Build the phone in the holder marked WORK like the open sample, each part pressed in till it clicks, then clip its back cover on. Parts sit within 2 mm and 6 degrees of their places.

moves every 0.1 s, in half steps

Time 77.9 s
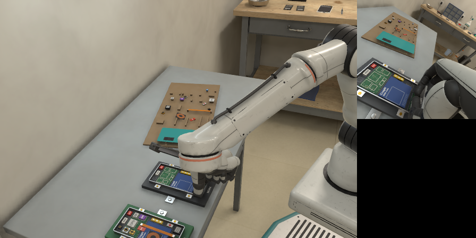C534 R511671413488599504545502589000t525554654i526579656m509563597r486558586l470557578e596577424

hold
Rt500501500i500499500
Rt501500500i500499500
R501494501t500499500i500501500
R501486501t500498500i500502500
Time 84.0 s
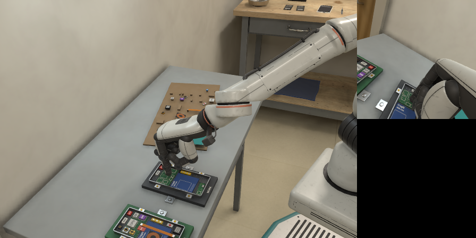C534 R487664425482598492410486542000t530562614i525567677m509562606r486557594l469555585e623567443

R503502500
hold
hold
hold
R500502503
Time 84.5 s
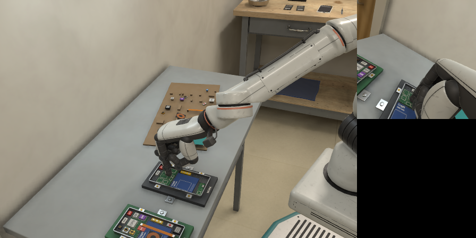C534 R487664424481598493410486542000t530562614i525567677m509562606r486557594l469555585e623567443

R499508504
R500518503
R501524501
R504532501
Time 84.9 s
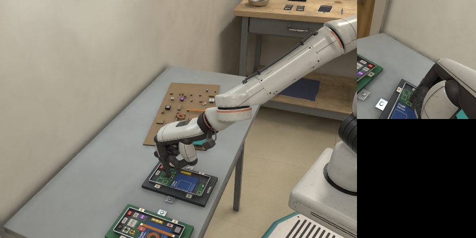C534 R486666425480598493410485542000t530562614i525566676m509562606r486557594l469555585e622567442

R504542501
R506544500i499504501
R506538500
R506516500
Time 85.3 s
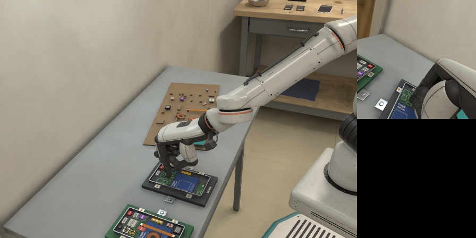C534 R486666425479597493411484542000t530562614i525564676m509562606r486557594l469555585e622567442

R503494500i499505502
R503482500i499505502
R500478503i499506502
R490484507i500501500
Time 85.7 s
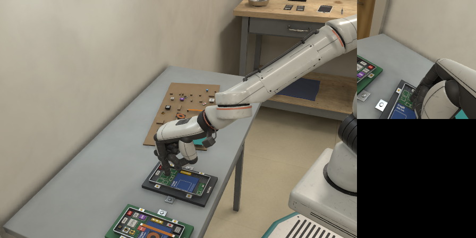C534 R486664425481598493410485542000t530562614i524570677m509562606r486557594l469555585e623567443

R477494511
R469500514i500498499
R472500514i500499500
R483502511i500498500
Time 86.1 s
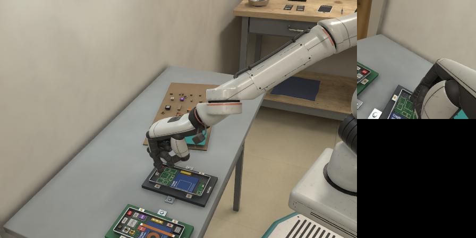C534 R480664427481598492410486542000t530562614i524569677m509562606r486557594l469555585e618567442

R494506506i500499500
R500516503
R501524501
R504532501
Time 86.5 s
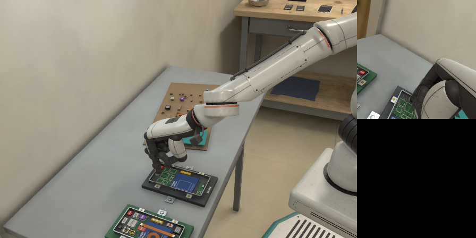C534 R479665428481598492410485542000t530562614i525567676m509562606r486557594l469555585e617568442

R504542501i500502501
R506544500
R506540500i499505502
R506516500i499505502
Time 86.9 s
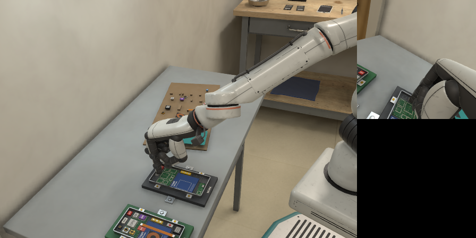C534 R479666428479597492411484542000t530562614i525565676m509562606r486557594l469555585e617568442

R504494499i499506502
R503488500
R503484503
R508488511i500499500
